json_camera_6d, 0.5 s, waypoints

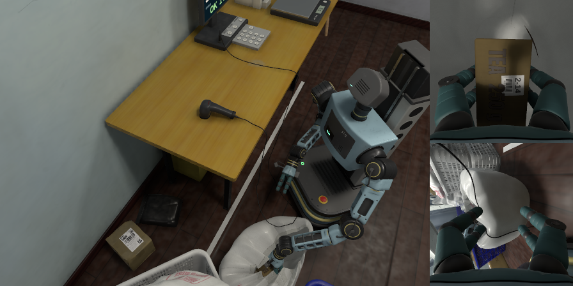R 353 249 1662, -41 91 -7, 24 18 96, 60, tips 19 -38 131, 19 38 131, -19 39 131, -19 -38 131. L 271 640 1601, -27 73 62, -60 -63 49, 60, tips 19 40 131, 19 -36 131, -19 -36 131, -19 40 131. Camera 1767, -1 -61 -79
{"right": {"position": [0.353, 0.249, 1.662], "rotation": [-0.882, -0.373, 0.288, 0.237, 0.176, 0.955], "gripper": 0.060, "thumb": [0.019, -0.038, 0.131], "index": [0.019, 0.038, 0.131], "middle": [-0.019, 0.039, 0.131], "ring": [-0.019, -0.038, 0.131]}, "left": {"position": [0.271, 0.640, 1.601], "rotation": [-0.751, 0.246, -0.613, -0.603, -0.632, 0.486], "gripper": 0.060, "thumb": [0.019, 0.040, 0.131], "index": [0.019, -0.036, 0.131], "middle": [-0.019, -0.036, 0.131], "ring": [-0.019, 0.040, 0.131]}}

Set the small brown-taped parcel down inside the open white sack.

{"right": {"position": [0.353, 0.249, 1.662], "rotation": [-0.882, -0.373, 0.287, 0.237, 0.176, 0.956], "gripper": 0.060, "thumb": [0.019, -0.038, 0.131], "index": [0.019, 0.038, 0.131], "middle": [-0.019, 0.039, 0.131], "ring": [-0.019, -0.038, 0.131]}, "left": {"position": [0.272, 0.645, 1.608], "rotation": [-0.751, 0.246, -0.613, -0.604, -0.632, 0.487], "gripper": 0.045, "thumb": [0.019, 0.029, 0.130], "index": [0.019, -0.020, 0.129], "middle": [-0.019, -0.018, 0.128], "ring": [-0.019, 0.022, 0.129]}}
